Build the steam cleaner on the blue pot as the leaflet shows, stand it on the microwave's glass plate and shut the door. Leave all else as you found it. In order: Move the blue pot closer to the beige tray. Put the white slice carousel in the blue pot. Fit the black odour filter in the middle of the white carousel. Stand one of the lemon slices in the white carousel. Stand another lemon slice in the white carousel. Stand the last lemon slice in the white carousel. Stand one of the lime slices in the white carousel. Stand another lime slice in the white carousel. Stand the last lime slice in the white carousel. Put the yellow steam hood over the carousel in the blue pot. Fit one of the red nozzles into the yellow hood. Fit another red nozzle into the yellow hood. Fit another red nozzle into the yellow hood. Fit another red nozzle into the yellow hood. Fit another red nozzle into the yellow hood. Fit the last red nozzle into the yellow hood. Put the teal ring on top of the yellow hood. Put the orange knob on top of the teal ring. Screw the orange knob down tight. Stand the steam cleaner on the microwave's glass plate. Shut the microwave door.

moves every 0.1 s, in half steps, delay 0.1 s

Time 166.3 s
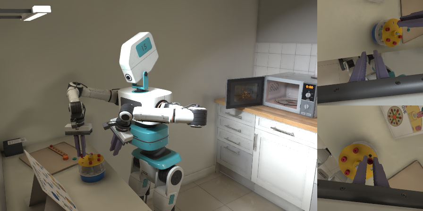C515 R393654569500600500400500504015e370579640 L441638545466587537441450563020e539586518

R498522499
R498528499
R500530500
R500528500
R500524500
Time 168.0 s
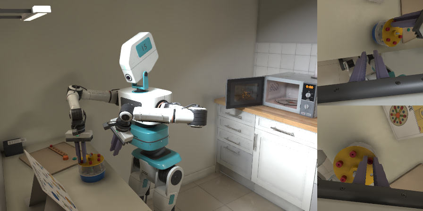C515 R393664569500600500400500504015e369584639 L441638545466587537441450563020e539586518

hold
hold
R500496500
R500484500
R498470503
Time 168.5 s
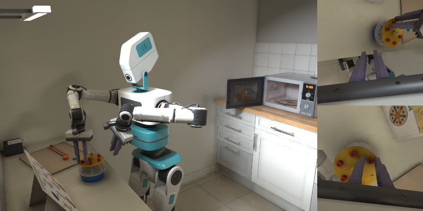C515 R393663569500600500400500504028e369583639 L441638545466587537441450563020e539586518

R488466516
R471470534500502500500
R453488555500504500500
R440508575501506498500
R433518583501506498500
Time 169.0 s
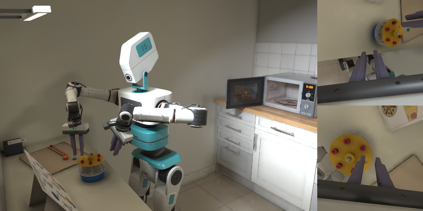C515 R385657578500600499400500506028e366580648 L441638545466586537441450563020e539586518

R433518583500506500500e474506588
R433518583502506501500
R433518583502506501500
R433520583502506501500
R433518583500506500500
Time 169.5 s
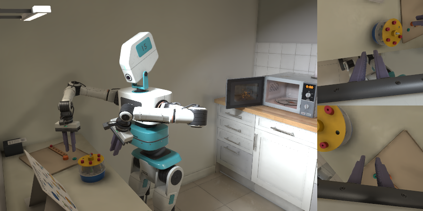C515 R366662601500600499401500512028e358584673 L441638545466586537441450563020e539586518

R433516583501506498500
R433518583503506499500e507512574
R434518581502506501500
R434516581501506503500
R433518583502506501500
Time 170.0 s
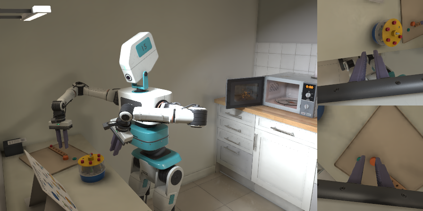C515 R347666624500600499402500517028e359589696 L441638545466586537441450563020e539586518

R433518583500506500500
R433518583500506500500
R433518583502506501500
R431518582502506501500
R432516580502506501500e513510528
